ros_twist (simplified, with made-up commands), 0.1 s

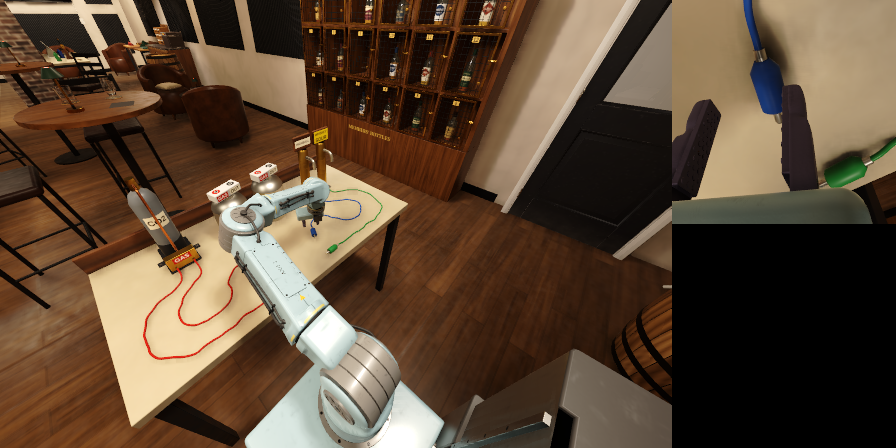R 573 -348 821, 20 -12 -97, -51 -86 0, 45. Base. Camera -2 125 1468, 52 -54 -67, -72 -70 0

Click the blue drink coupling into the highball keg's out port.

twist: {linear: {x: -0.010, y: 0.013, z: -0.061}, angular: {x: 0.13, y: 0.24, z: 0.06}}
gripper: {position: 0.045}
cmd_vel: {linear: {x: 0.000, y: 0.000}, angular: {z: 0.00}}
